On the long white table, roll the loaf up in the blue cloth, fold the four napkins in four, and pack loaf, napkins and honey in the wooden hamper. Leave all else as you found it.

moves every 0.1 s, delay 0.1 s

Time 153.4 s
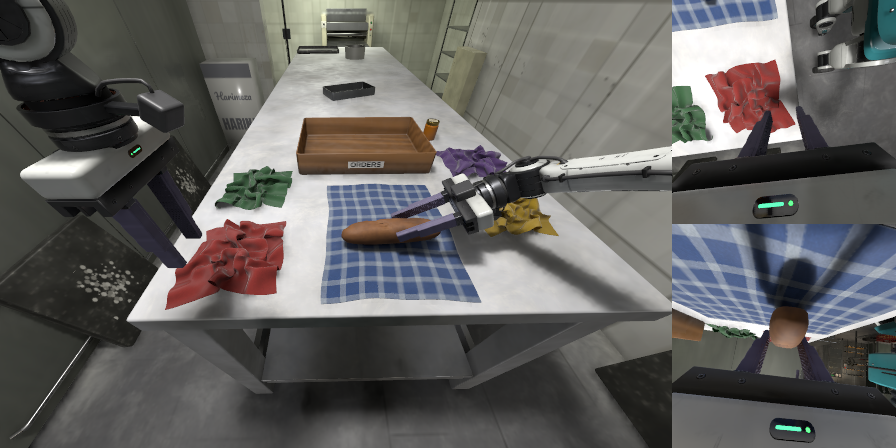C546 R537598344412548498502500400051e613522285 L445573306500600500501500400045e383510264 E500545

R500503499
R500504499e497499502
R500503500e496498502
R500502500e497499502
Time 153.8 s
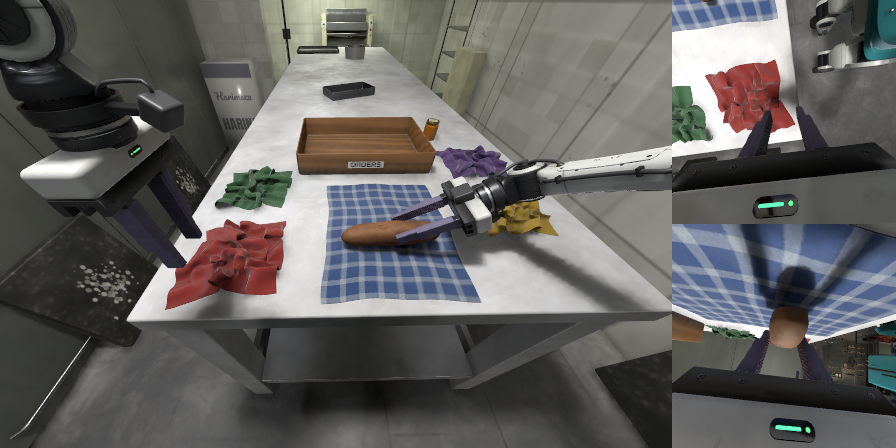C546 R537599343412548498502500400051e611522287 L445573306500600500501500400045e383510264 E500545

R500502500e497499502
R500503500e496499503
R500503500e496498502
R500503500e496498502
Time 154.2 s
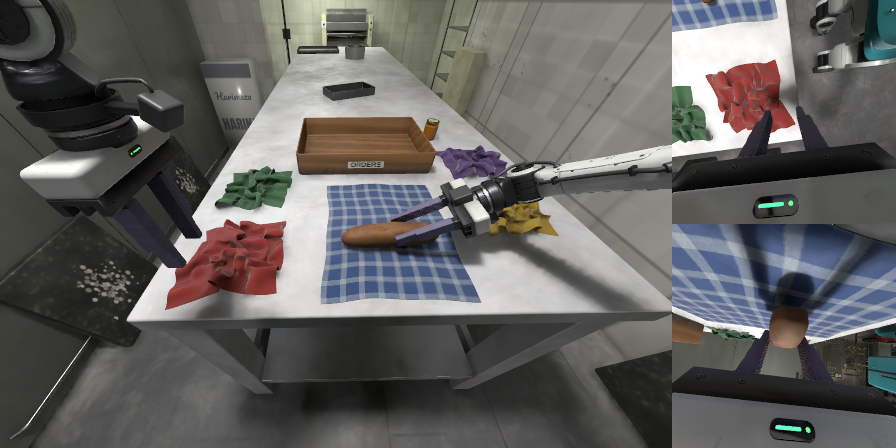C546 R537601344412548498502500400051e610521288 L445573306500600500501500400045e383510264 E500545

R501503500e497500502
R500503500e497500502
R500503500e496498502
hold
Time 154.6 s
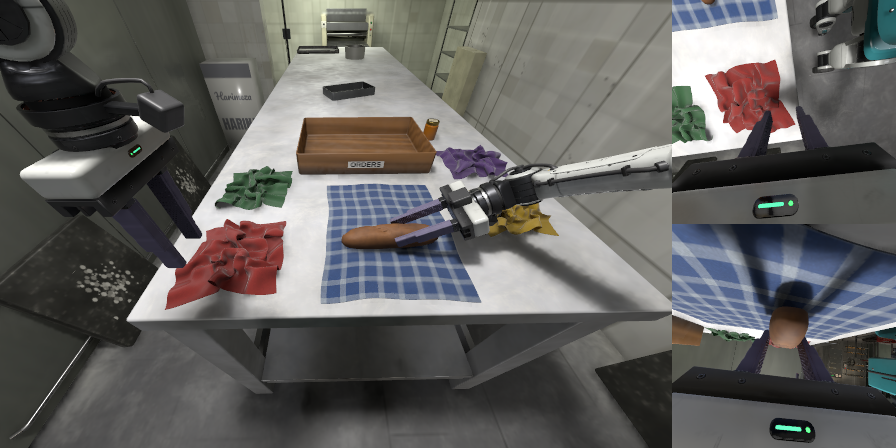C546 R537602344412548498502500400051e608521289 L445573306500600500501500400045e383510264 E500545

hold
hold
R500500500500500500528
hold
hold
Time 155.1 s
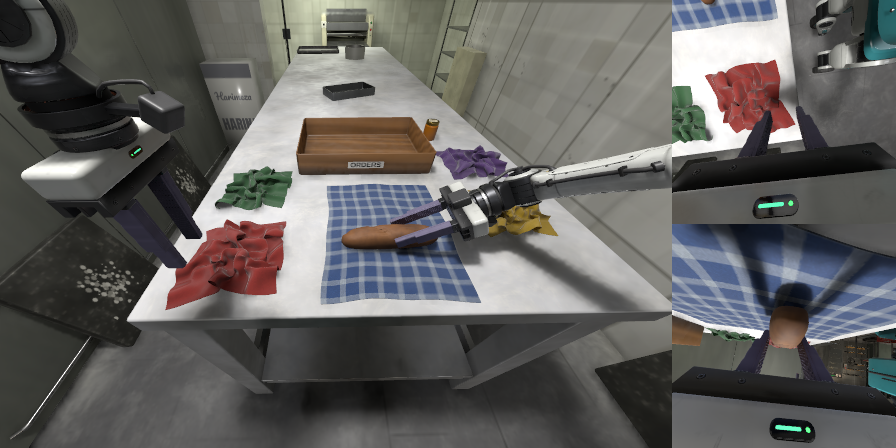C546 R537603344412548498502500400051e607521289 L445573306500600500501500400045e383510264 E500545

hold
hold
hold
R509486499e509495491
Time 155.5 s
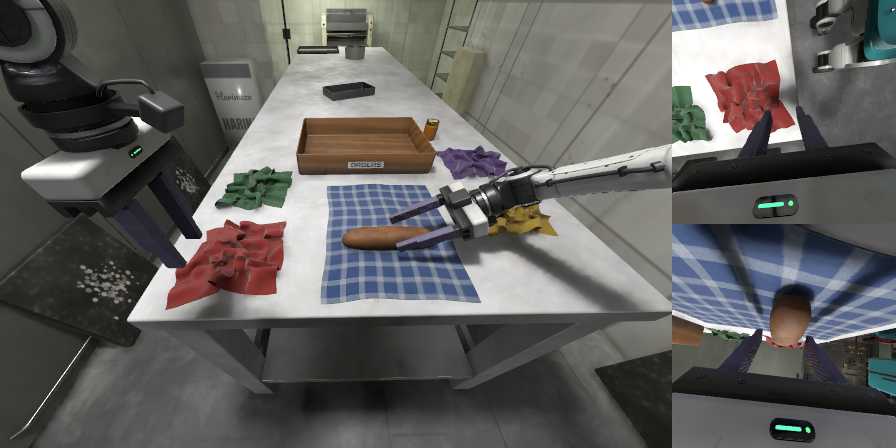C546 R537603344412548498502500400079e607521289 L445573306500600500501500400045e383510264 E500545

R519473499500500500493e515490484
R526471498
R528475497
R530477497
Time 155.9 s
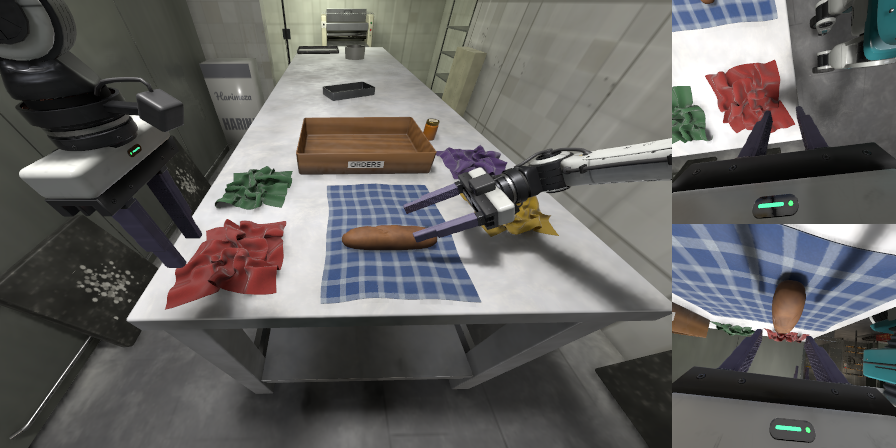C546 R546592343412548499502501400078e612517284 L445573306500600500501500400045e383510264 E500545

R532478497499500500493
R532478496
R532479496500500500493
R532479497
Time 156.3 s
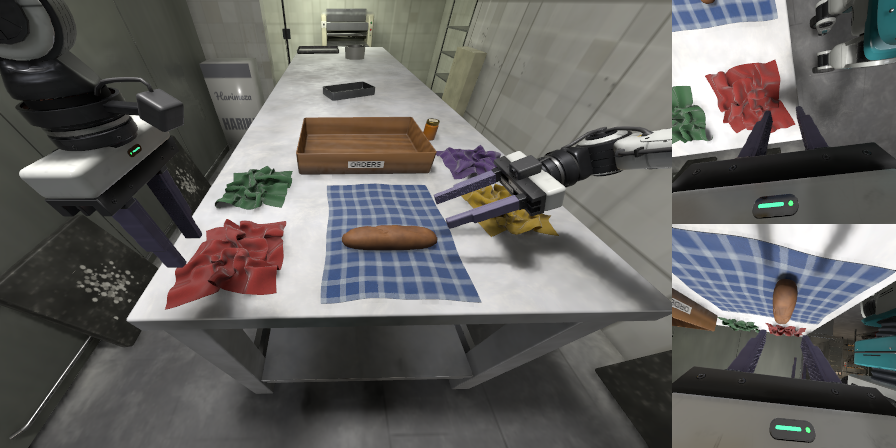C546 R560582342412548499502500400058e617514278 L445573306500600500501500400045e383510264 E500545

R532479497500500501493
R532479497e503497494
R531479497499499500493e501497496
R531478496e503500497
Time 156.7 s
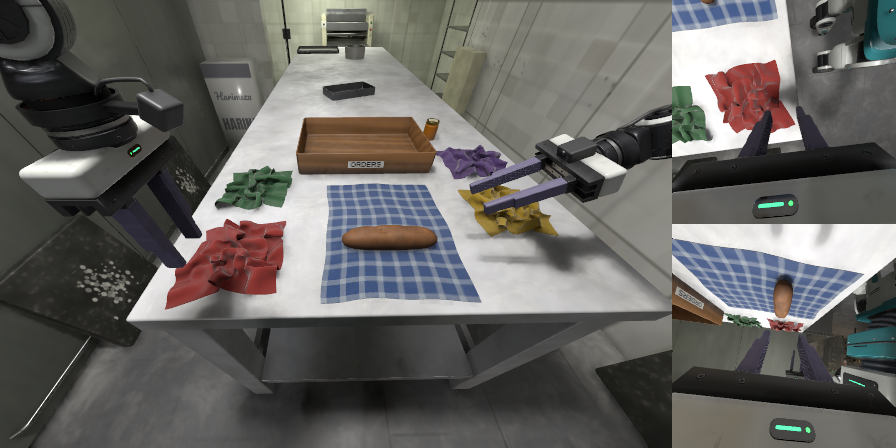C546 R574573341412547499501500400044e620512273 L445573306500600500501500400045e383510264 E500545

R529480496500500500493e504501497
R518488498
R506496499500500500495
R500500500
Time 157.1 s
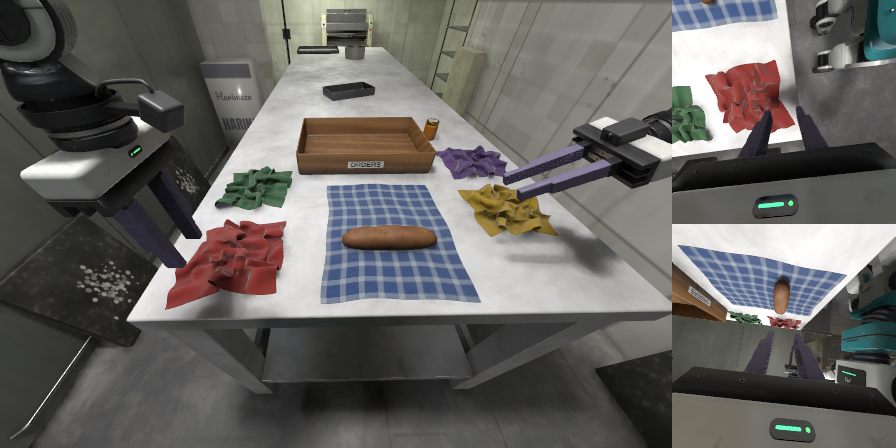C546 R584566340412548499501500400032e622513272 L445573306500600500501500400045e383510264 E500545

hold
hold
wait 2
R500499501500501500500
R502498503500503501500
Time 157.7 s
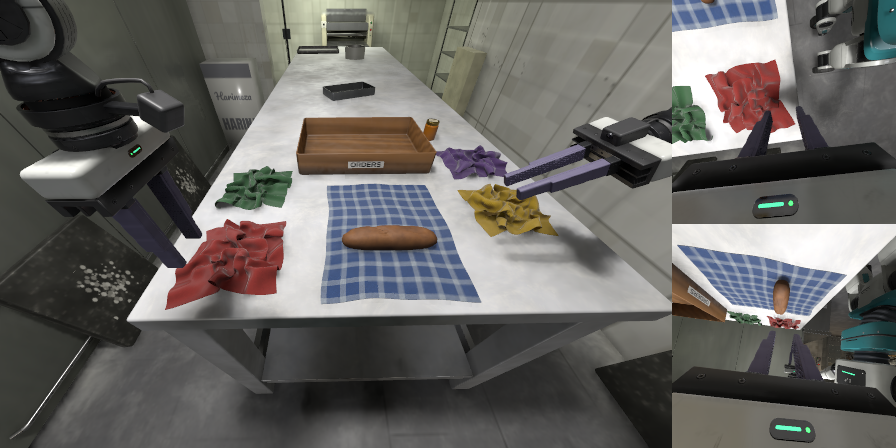C546 R584566340412548499501500400032e622513272 L445573306500600500501500400045e384510264 E500545

R505495506500506501500
R507493508500508501500
R509491509501510501500
R511490511501513502500e506493486
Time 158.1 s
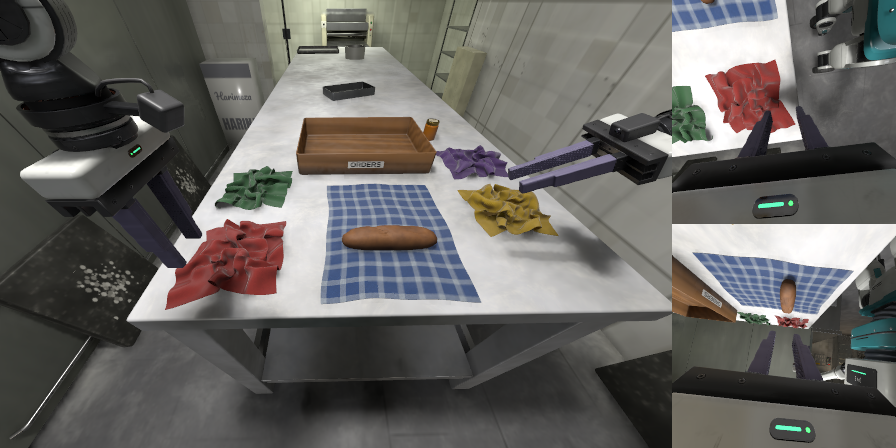C546 R586564342412546507492500400032e623512269 L445573306500600500501500400045e384510264 E500545

R514488513500515503500
R516486514500517504500
R519484515500519506500
R522483516500520508500e510498478
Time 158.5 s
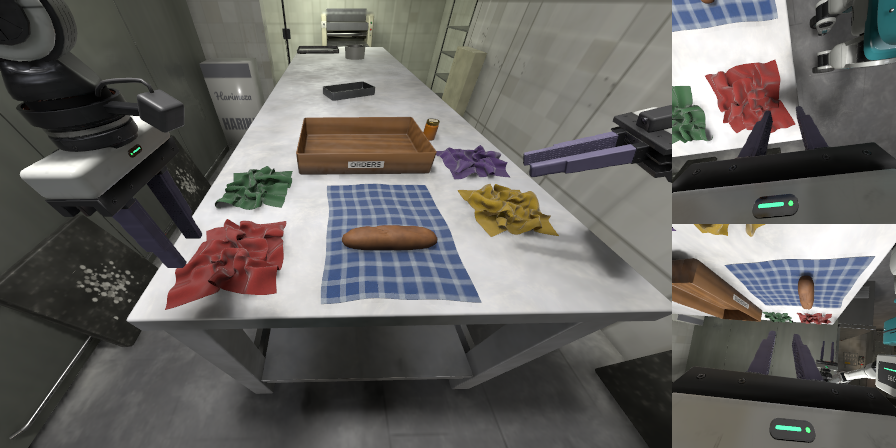C546 R593558348414542529468499405032e626510262 L445573306500600500501500400045e384510264 E500545

R524483516499521510500e509499477
R526483515498523511500e510500474
R528483514497524514500
R529484514497524517500
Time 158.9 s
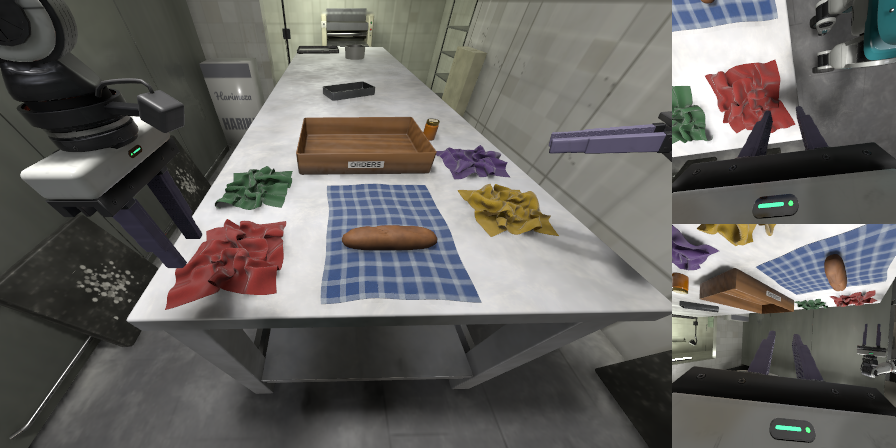C546 R604550355422530556439489421032e631509251 L445573306500600500501500400045e384510264 E500545

R530487513496523519500
R529490511496523521500
R527494510495522523500e511519475
R523498509493520526500e510522478
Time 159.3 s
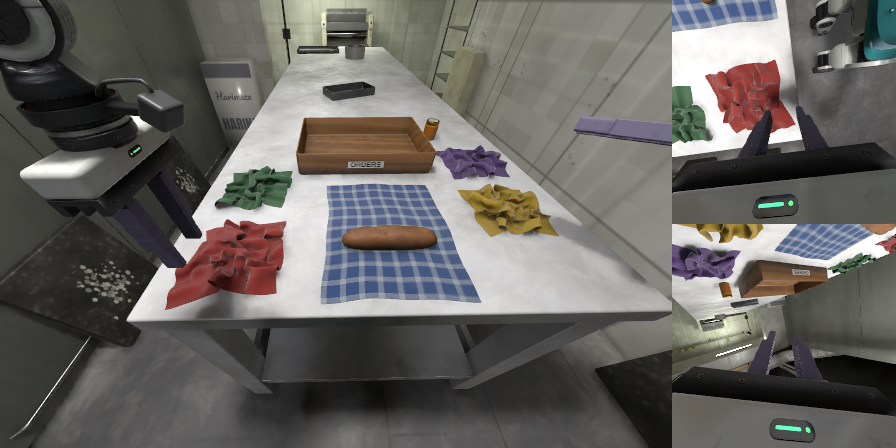C546 R616545361440513579423463448032e636514240 L445573306500600500501500400045e384510264 E500545

R519503509492519528500e508521482
R512507510491517529500e507523484
R504511509491515529500e507527490
R496515509490512530500e506528493
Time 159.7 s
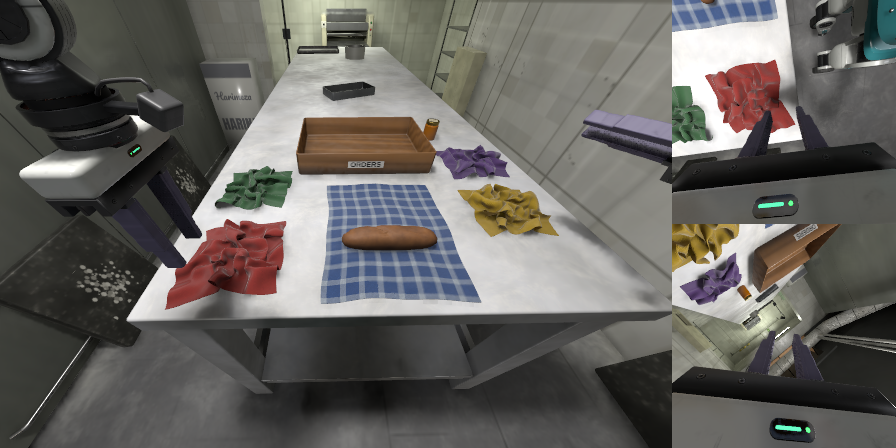C546 R623547365460503592437427475032e640523232 L445573306500600500501500400045e384510264 E500545

R487517510488510530500e504525499
R477518510487507529500e503525502
R468519508486505528500e503525505
R460518506486503526500
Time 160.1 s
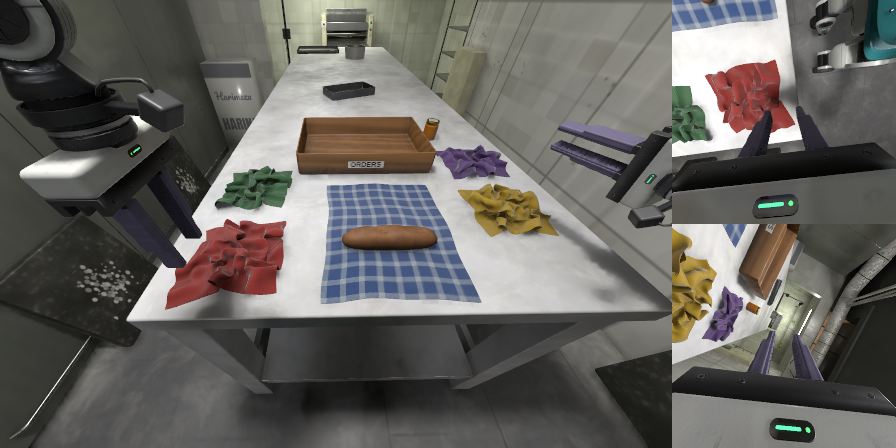C546 R616555369471506595474403498032e642535230 L445573306500600500502500400045e384510264 E500545

R452517504485501524500
R447516501485499521500
R444513497485497519500e499515516
R442511492485496516500e498509518
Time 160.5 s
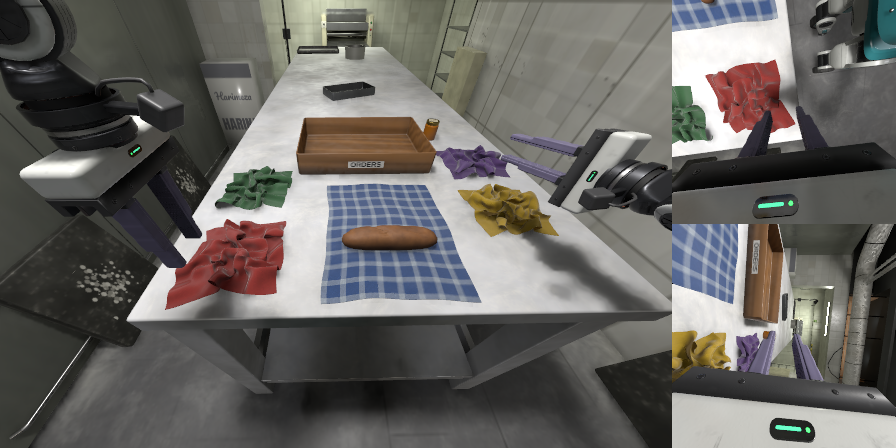C546 R594562370468517593509403521032e642545236 L445573306500600500501500400045e384510264 E500545

R442509489485496513500e498506518
R444509486485495511500e497504519
R447508483486495508500e496503519
R452507480487495506500e496503517
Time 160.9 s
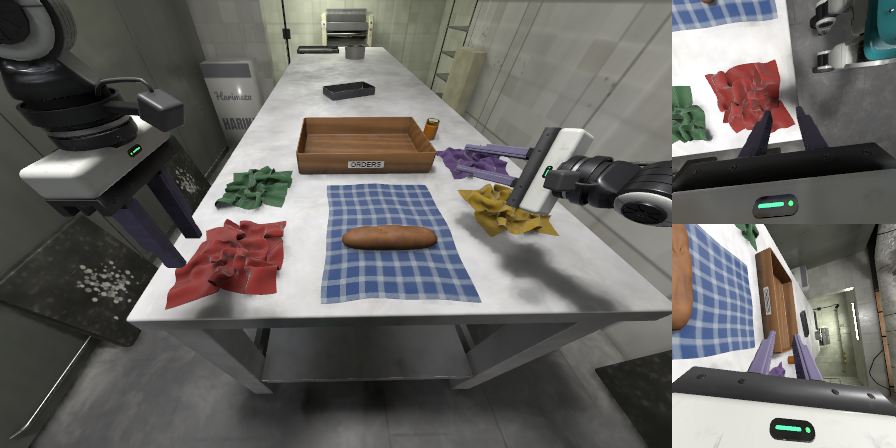C546 R569566365457531585525414544032e640548244 L445573306500600500501500400045e384509264 E500545

R457507479488495504500e496501516
R463506480489495502500e495497517
R469505481490496501500e497496513
R474505482491497501500e497496512
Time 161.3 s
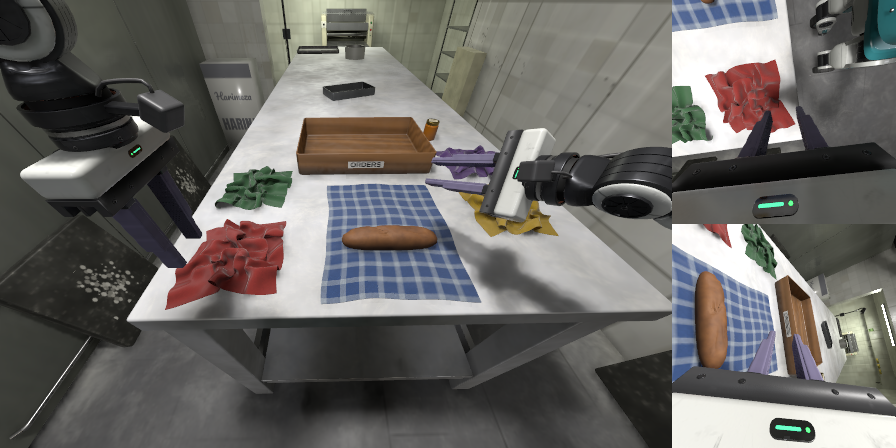C546 R551569355450543575525424560032e638548251 L445573306500600500501500400045e384510264 E500545

R479505483493497500500e497496510
R484504486495497499500
R489503490496498499500
R492502493497499500500
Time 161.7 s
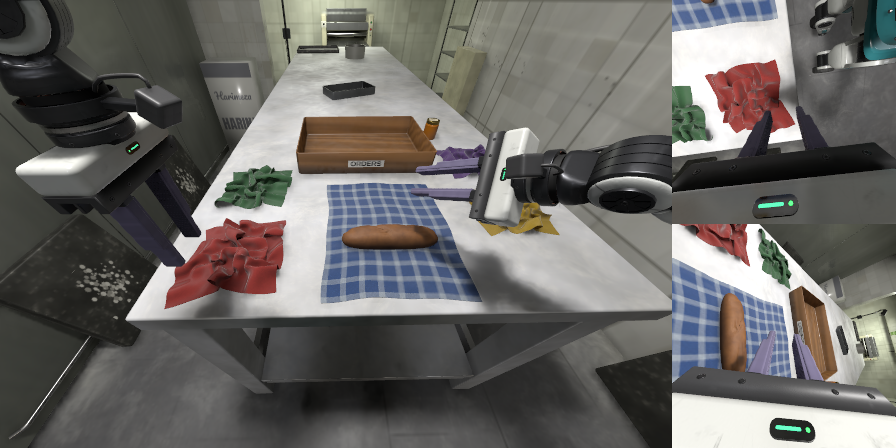C546 R543570349448550569522430568032e637546255 L445572306500600500501500400045e384509264 E500545

R496501496
hold
hold
R507506494495500495500 L511504501
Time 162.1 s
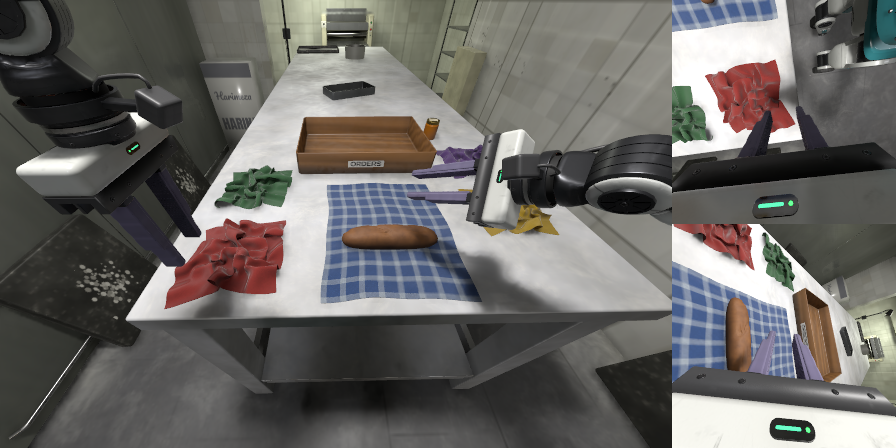C546 R541571347447552567522432570032e637546256 L445572306500600500501500400045e384509264 E500545

R514511487489500490503 L523509501
R517512484488500489500 L527510501
R516513483488500490504 L527510501500500500497e517491517
R516513483487501489500 L527510502e518491517
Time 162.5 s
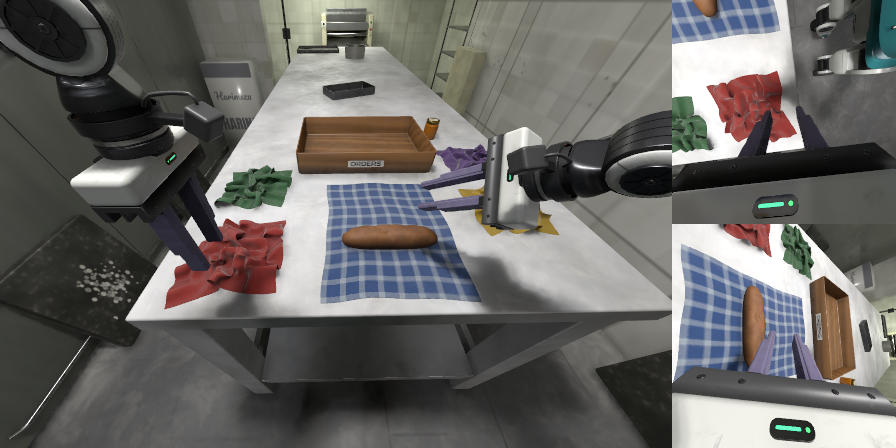C546 R547575341455567559514440579032e636544257 L454576307500600500501500400045e388508269 E500545

R516512483487501489505 L526510502e519494516
R517512483488500489500 L526510502e519496515
R517512483488500489500 L527510501500499499500
R517512483487501489500 L527510501
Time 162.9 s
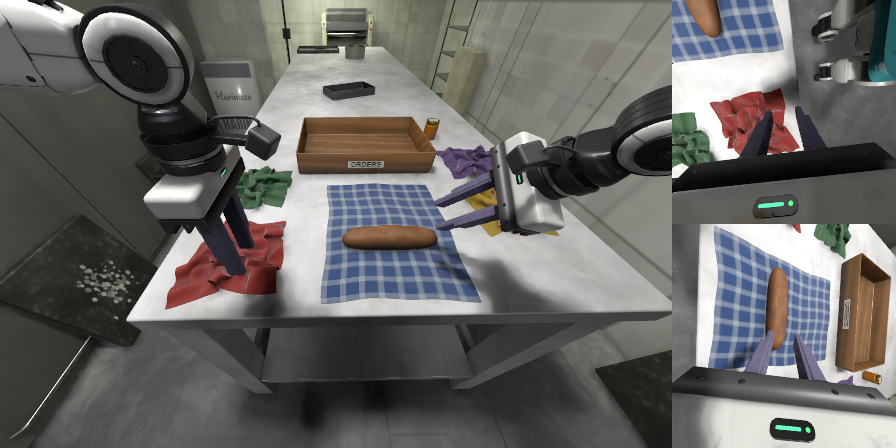C546 R555581334468583545505454589037e635542259 L466581308499600500502500400042e397505277 E500545

R516512483487501489500 L526511502
R515515483488500491500 L527515502
R513520482488500492500 L529519503500500500497e527501518
R513523482488500493500 L530522503500500500497e529502517
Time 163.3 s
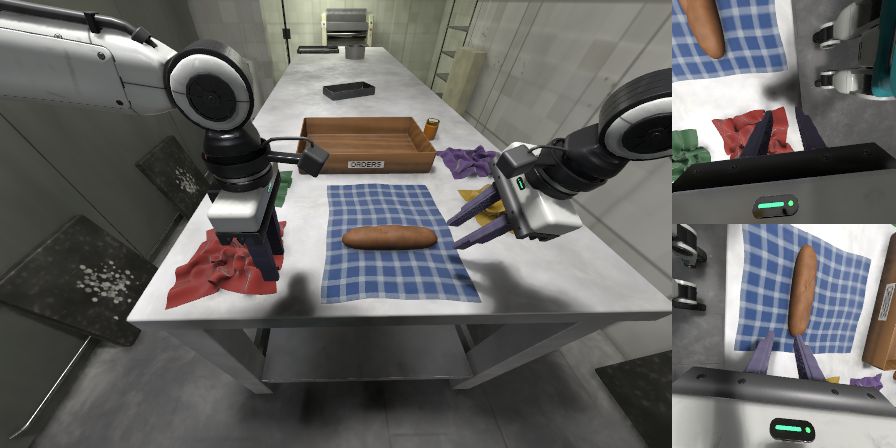C546 R562587326481594529500471596037e634541264 L478587309500600500502500400042e407505284 E500545

R513523483489500493500 L530523504
R512522483489500493500 L529523503
R512521483489500493500 L529522503501500499500
R513522482488500492500 L529523503
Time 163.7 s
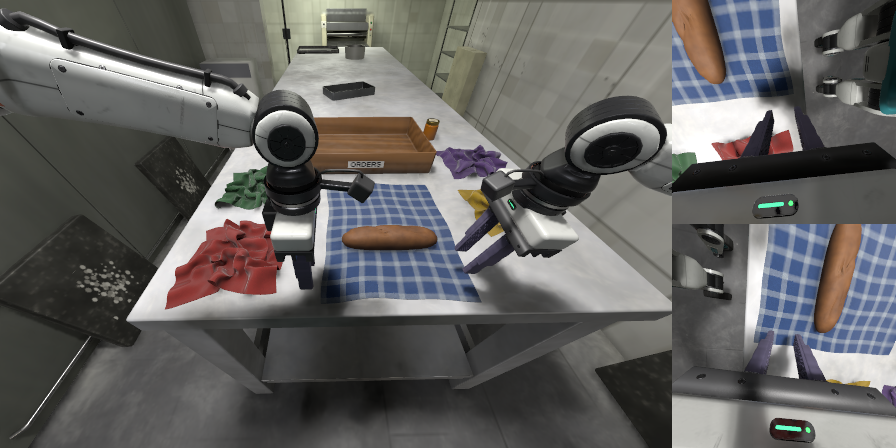C546 R567597319492599512498488599037e632543266 L491597310499600499502499400039e421507292 E500545

R512520484489500493500 L528521503
R507512490494500496500 L517513502e518504506
hold
L500499500
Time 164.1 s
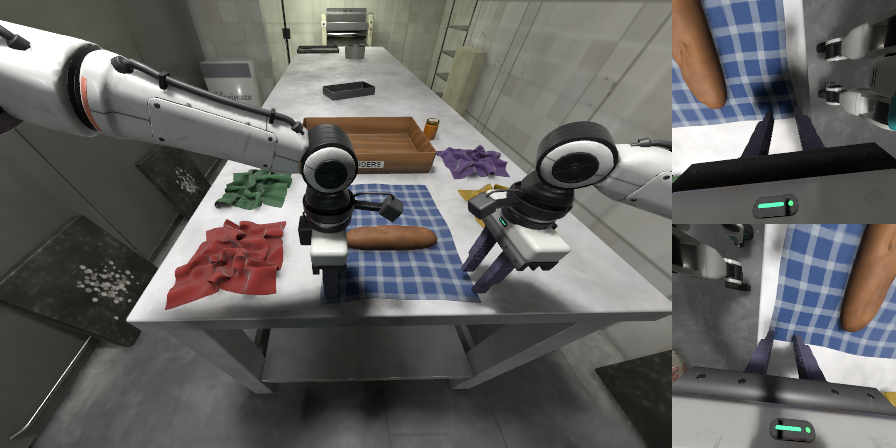C546 R571604313500600500497500600037e631545268 L501605311499600500502500400039e431512297 E500545

hold
hold
hold
R499506498499500500497 L500505498500500500495
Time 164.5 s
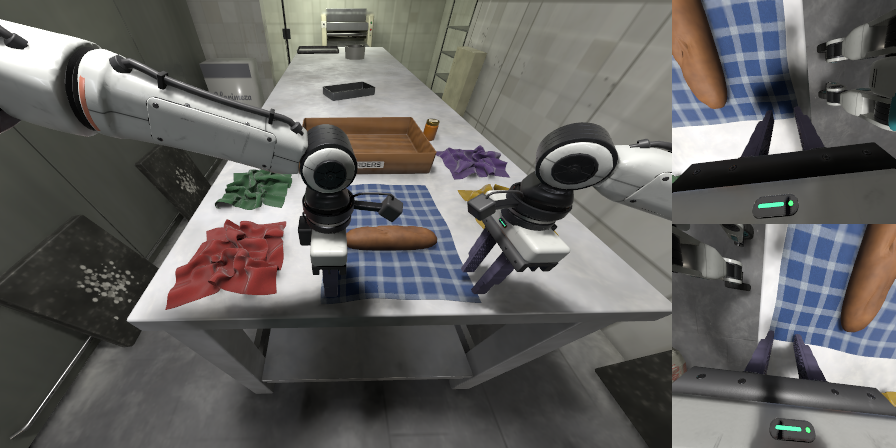C546 R571604313500600500497500600037e631545268 L501605311500600500502500400039e431511297 E500545

R498513495 L500512496500500500491
R497515494500501500500 L499515495
R497513495501501500496 L499513494
R499508497 L500507496
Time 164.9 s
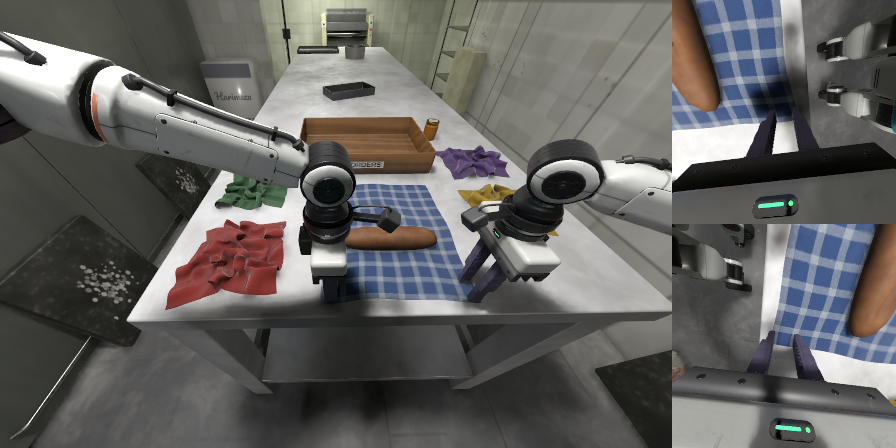C546 R570609311500600499498501600030e631546268 L500609310500600500502500400030e432513298 E500545

R500503499 L500502499
hold
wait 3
R500501500 L500501500
R500502500
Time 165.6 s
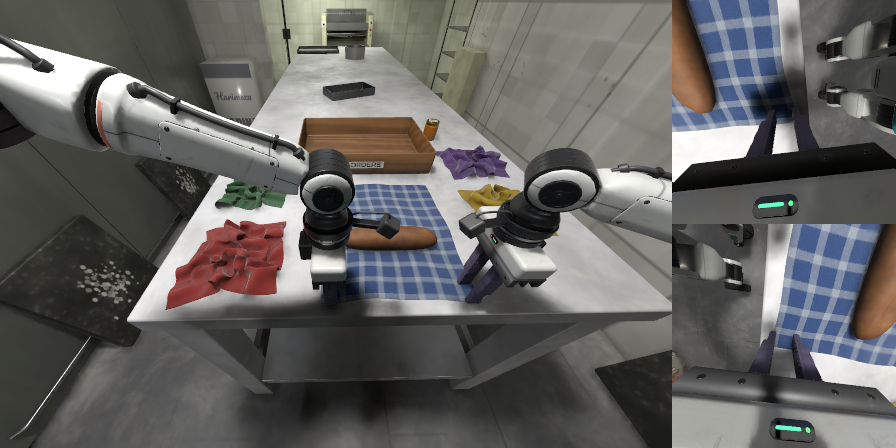C546 R570611311500600500498500600030e631547267 L500611309500600500502500400030e432514298 E500545

R500503500 L500501500
R500503500 L500502500
R500503500
R500503500 L500501500
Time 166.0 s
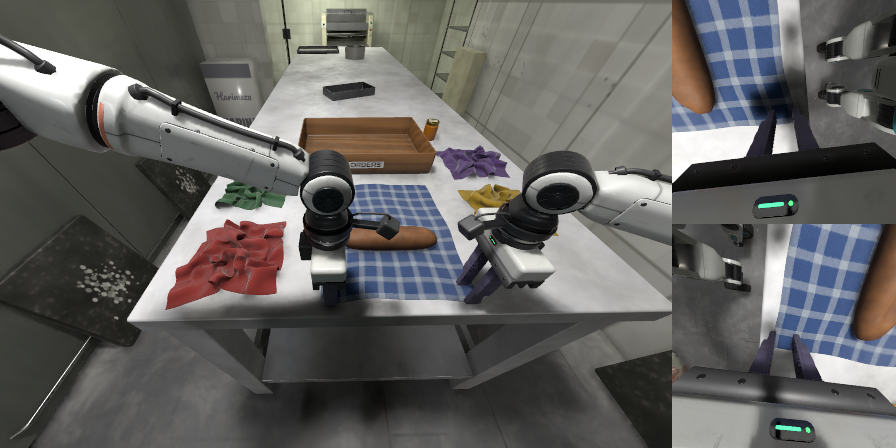C546 R570612311500600500498500600030e631547267 L500611309500600500502500400030e432514298 E500545

L500501500
L500502500
hold
L501502500
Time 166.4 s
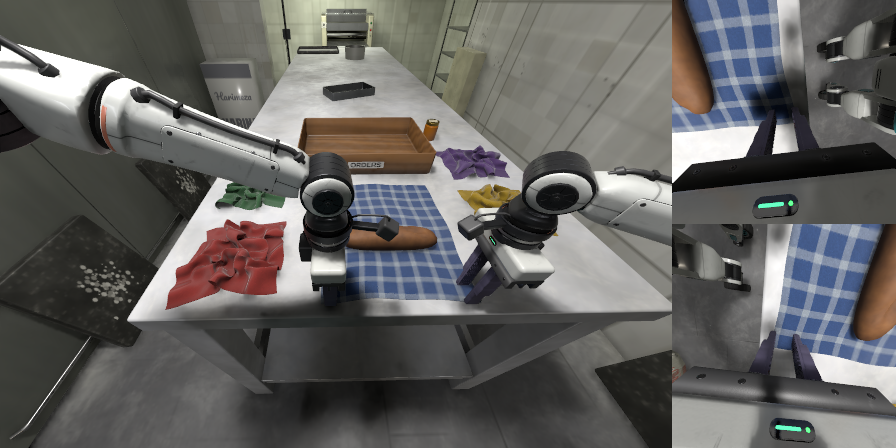C546 R570612311500600500498500600030e631547267 L500612309500600500502500400030e432514299 E500545

R500503500499500500492 L501502501500500500492
R500503502 L500502502
R500503503500500500490 L500502504499500500490
R500503503 L500502504
R500503503500500501490 L500502503500500500490
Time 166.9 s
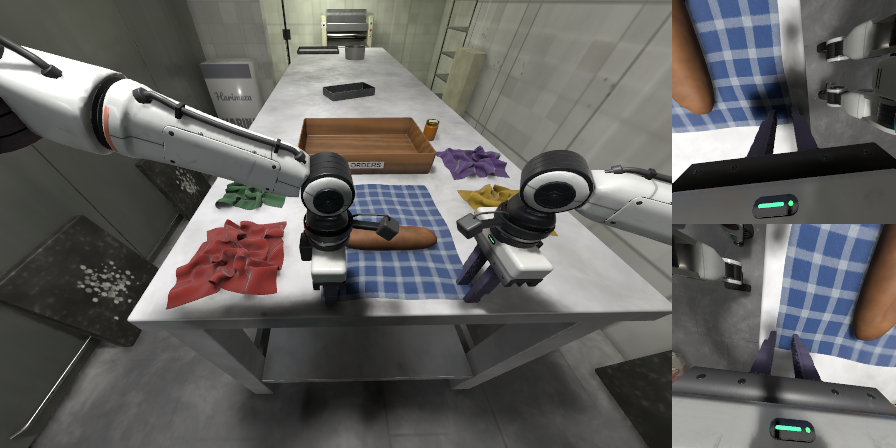C545 R570612312500600500498500600020e631547268 L501612310500600500502500400020e432515299 E500545

R500503504500500501490 L500502504500500500490
R500503503499500500497 L499503504500500500497
R500503503 L499503504
R501503503500500500495 L499503504500500500495
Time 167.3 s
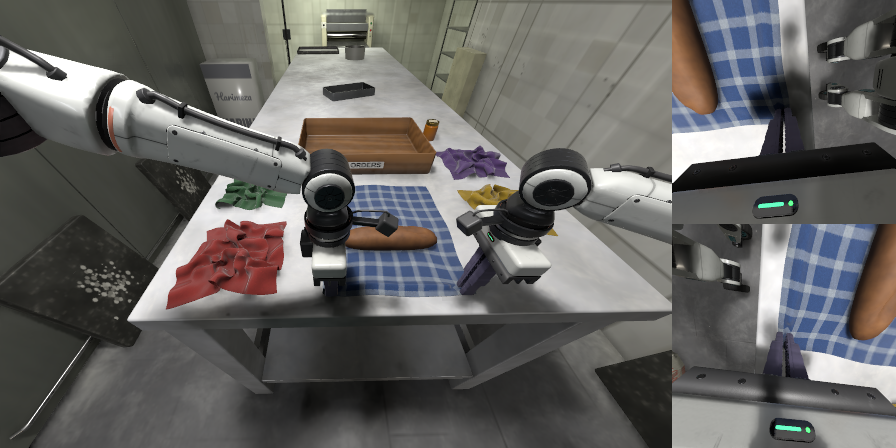C545 R570612313500600500498500600006e631548269 L501612311500600500502500400005e432515299 E500545

R501503504 L499503504
L499503503
R501503502
L499503502500500501500
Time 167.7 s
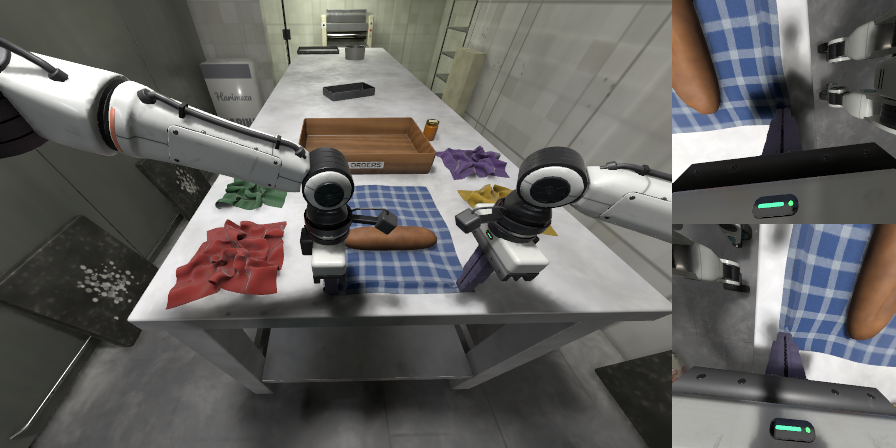C545 R570612314499600500498500600002e630548269 L501612312501600500502500400002e432516299 E500545

hold
hold
R501496504 L498496503
R501489507500499499500 L498489506
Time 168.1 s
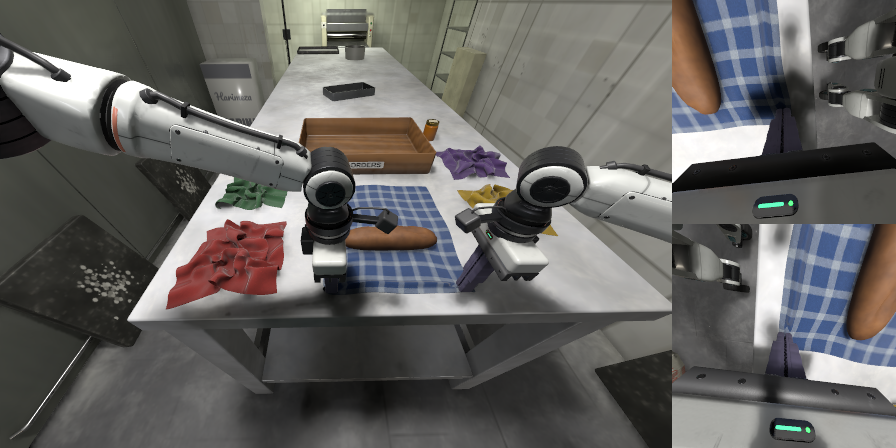C545 R570612314499600500498500600002e630548269 L501612312500600500502500400002e432516299 E500545

R501484507 L499484507
R501483506 L498483507
R501484508 L499484508
R501485511 L499485510
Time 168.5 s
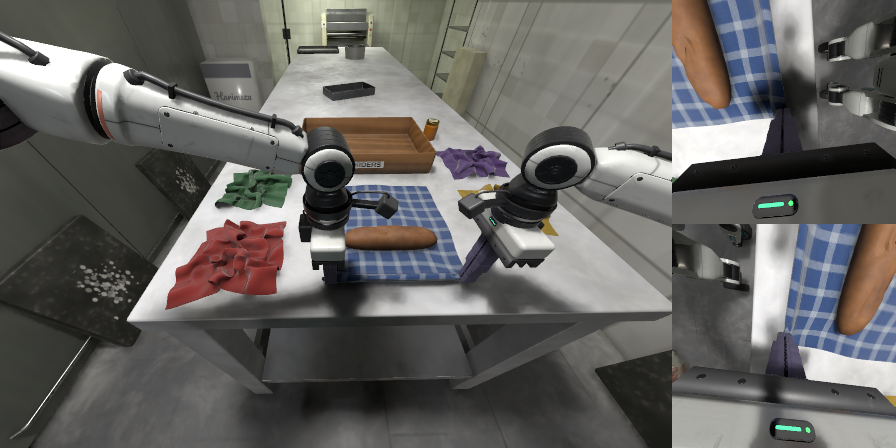C546 R570606317500600500497500600002e629546271 L500606315500600500502500400002e431514298 E500545

R501486511 L499486512
R501487512 L499487512
R501487512 L499487511
R501487512 L499487512e504494498
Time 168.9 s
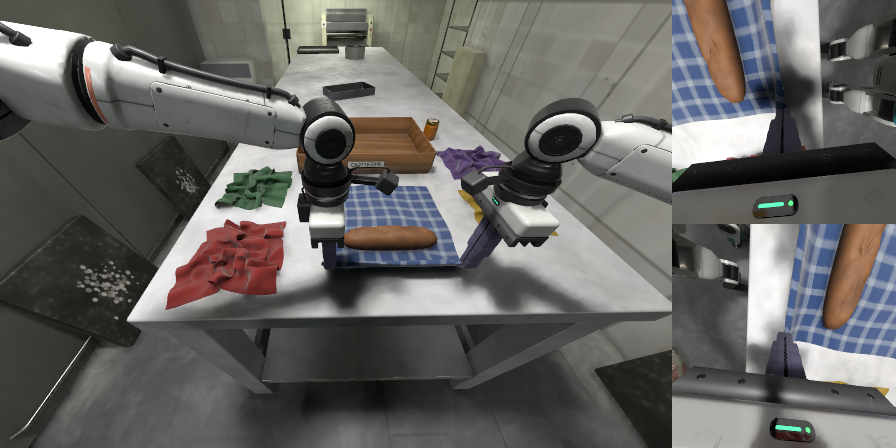C546 R570599321500600500497500600002e627544274 L500599320500600500502500400002e431513298 E500545

R500489513 L499489514
R501492516 L499492515
R501493517 L499494516
R501493517 L499494517
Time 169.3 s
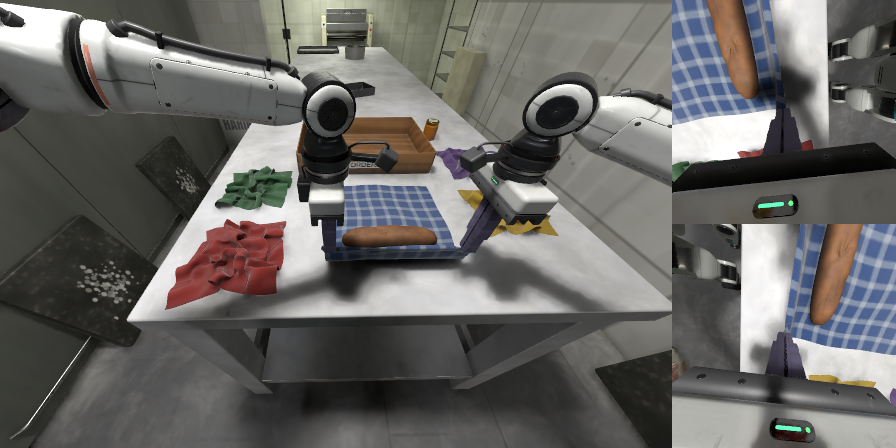C546 R570594327500600499497501600002e624542278 L500594326500600500502500400002e432511297 E500545

R501494517 L499494517
R501495517 L499495517
R501496517 L499497517
R501498518 L499499517
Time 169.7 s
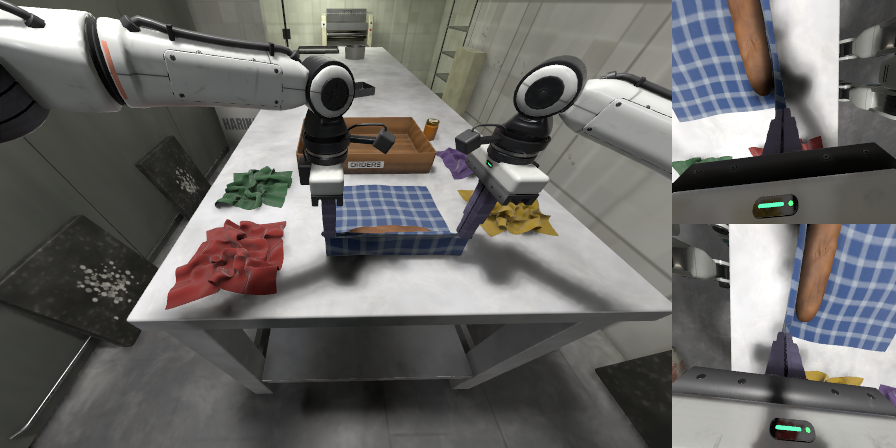C546 R570591335500600499497501600002e620541282 L500591333500600499502499400002e434513298 E500545

R501502518 L499502517
R501505518 L499505518e510504502
R501506517e491498508 L499506518
R501506517e491497508 L499506518
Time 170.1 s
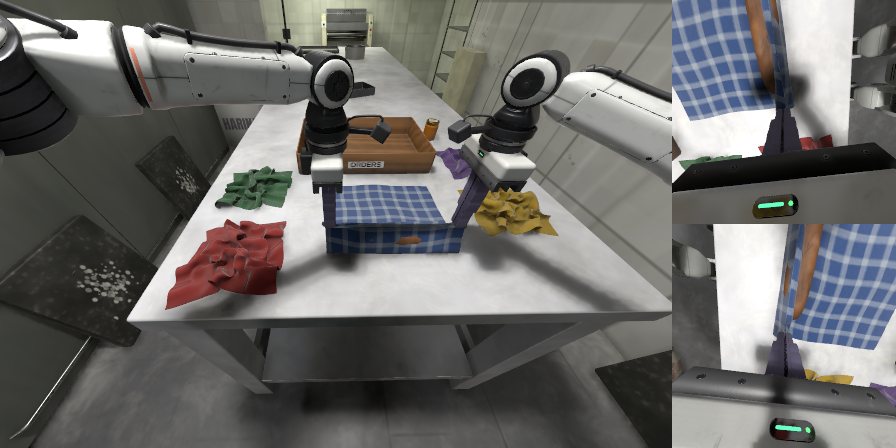C546 R570591342500600499497501600002e616541286 L499592340500600499502499400002e437515299 E500545

R501507517 L499508516
R501510515 L499510515501500501500
R501513513 L499512513
R501515511 L499514511
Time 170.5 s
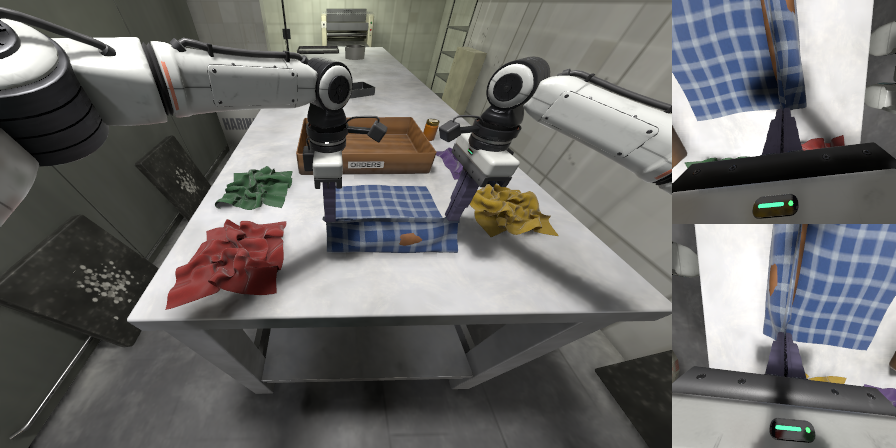C546 R569595349500600499497501600002e612541289 L499595347500600499502499400002e441519301 E500545

R501516510 L499516510
R502517508 L499517509
R502518505 L499518505
R502517502 L499518502
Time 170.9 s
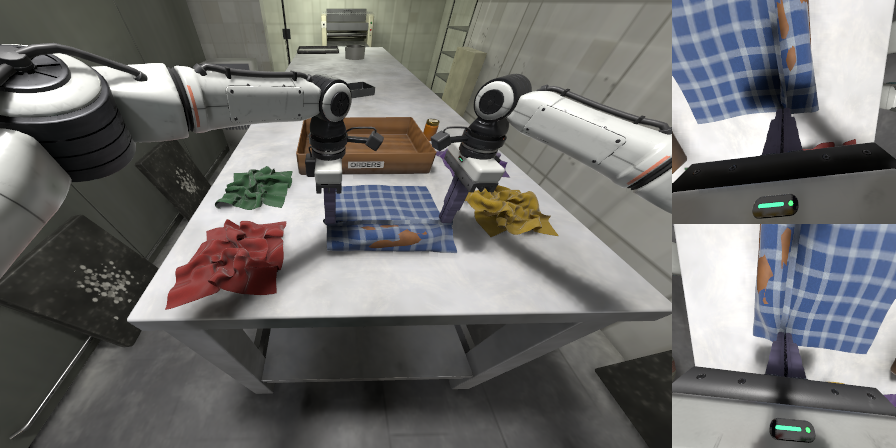C546 R569601353500600499497501600002e610544291 L499601352500600500502500400002e444524302 E500545

R501512500 L499512500
R502505500
hold
hold
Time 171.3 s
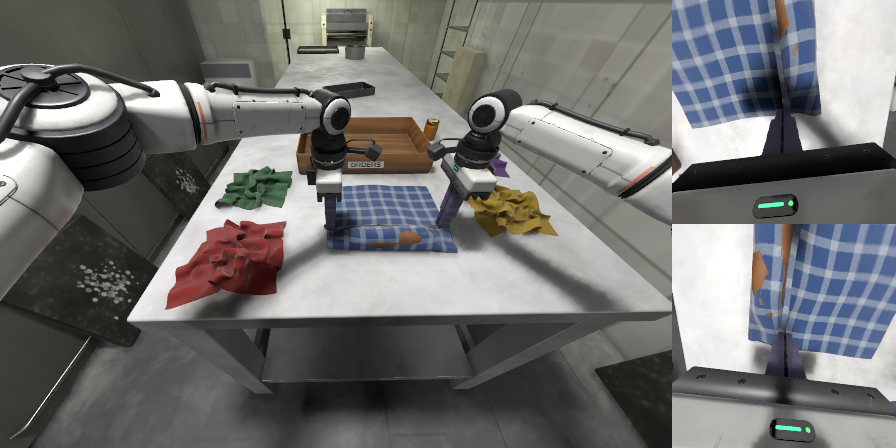C546 R569606354499600500497500600002e610546291 L499606352500600500502500400002e444526303 E500545

R502505499 L499505500
R502508498 L500508499
R502510497501501498500 L500510497
R502510497 L500509497
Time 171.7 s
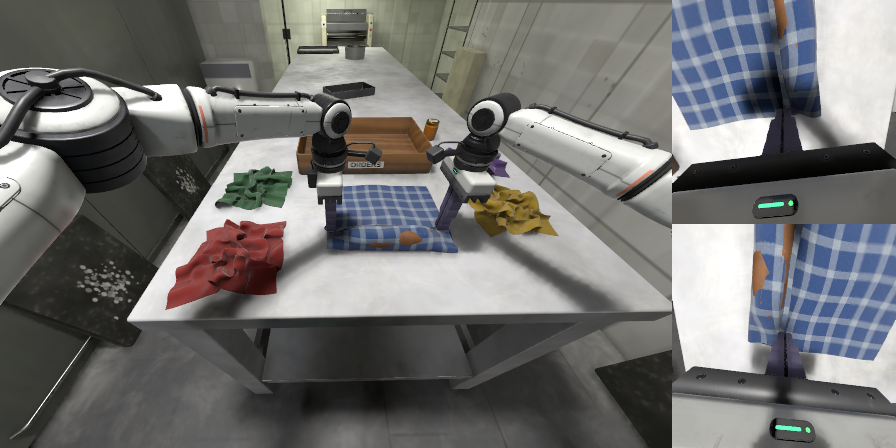C546 R569607353500600500497500600002e610546291 L500607352500600500502500400002e444527303 E500545

R502507498 L499506499
hold
hold
hold
R503503501500500499511 L498502501500499501511
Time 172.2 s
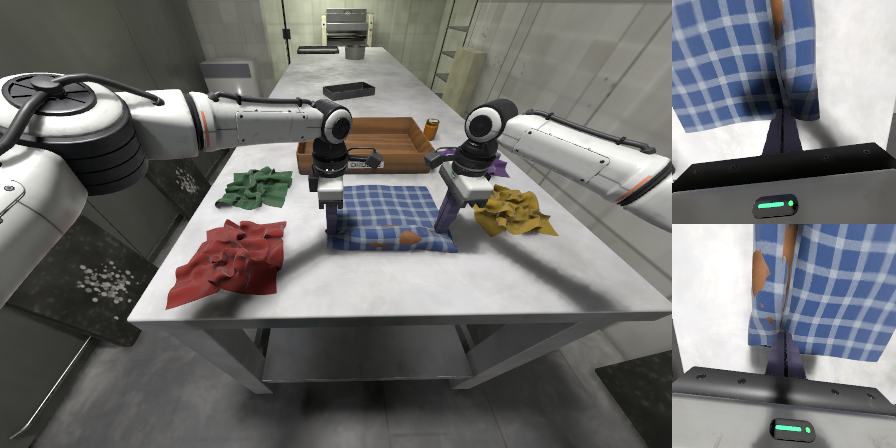C546 R569609353500600500498500600002e611547290 L500609351500600500502500400002e444528303 E500545

R504503502500500499523 L498502503500499501524
R504503502 L498502503
R504501502500500499533 L498500503500500501534
R504494501 L498493501
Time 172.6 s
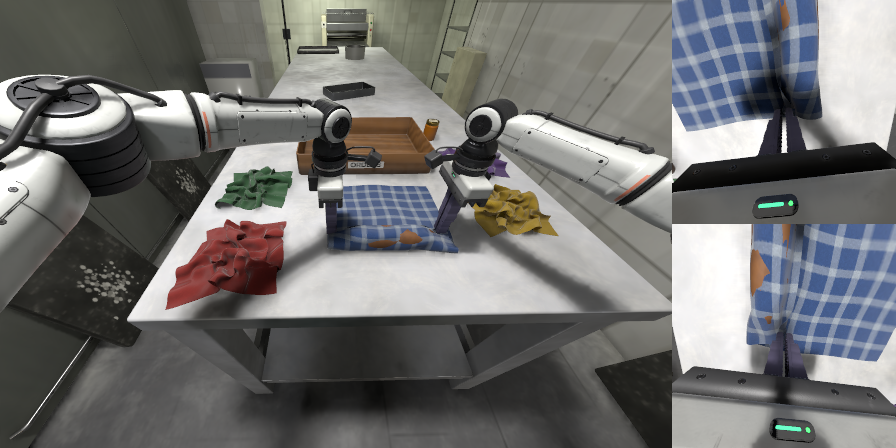C546 R569609353500600500498500600015e610547290 L500609352500600500503500400019e444528303 E500545

R502485500500500499519 L498485499501501500515e498488498
R502481499 L497481499
R501482498500500500511e501490500 L498481498500500500512
R499482495e504489497 L502482494
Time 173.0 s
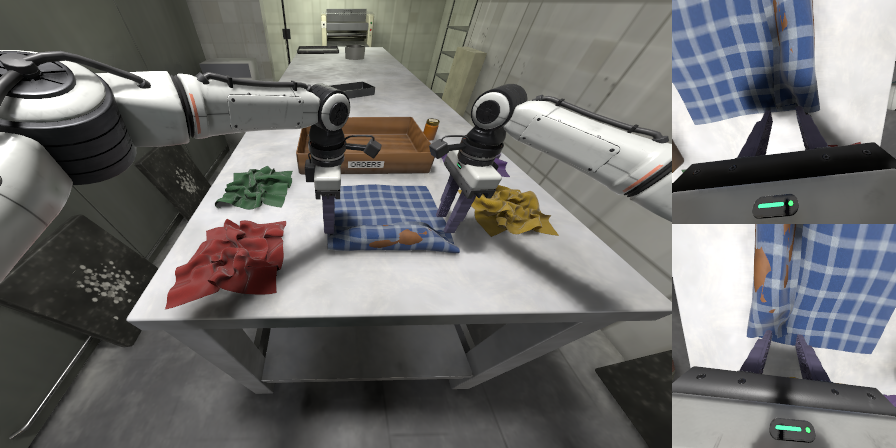C546 R570602353501600500498500600055e610545291 L498602352500600501502501400055e443524302 E500545

R495482490500500500512 L506482490500500500511
R492481488 L508481489
R492481488500500500511 L508481489499500500512
R493481489 L508481489
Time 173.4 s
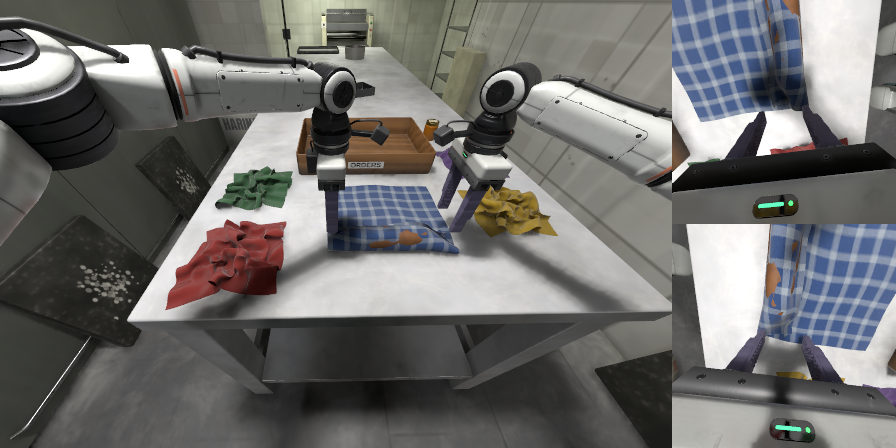C546 R568595349501600501498499600078e612542290 L501594348500600501503501400078e442519301 E500545

R494483490 L507483489
R496490493 L505489493
hold
hold
